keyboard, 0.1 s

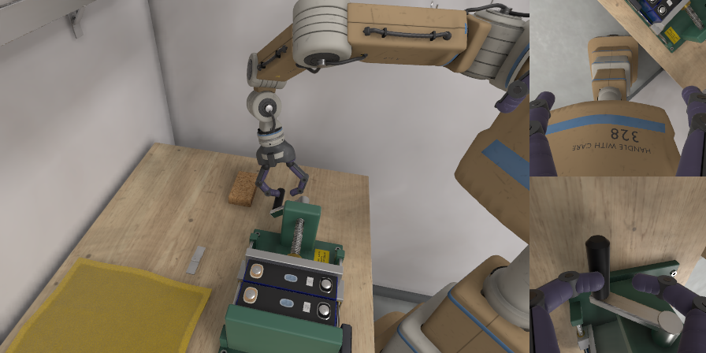R 71 594 573, 26 92 -28, 93 -32 -19, 25, tips 0 -21 129, 0 21 131. L 296 163 239, 0 100 0, -55 0 84, 126, tips 0 75 146, 0 -74 147. Camera 1574, 2 68 74, 100 -3 0

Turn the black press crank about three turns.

R> d17 f10 s4 l1
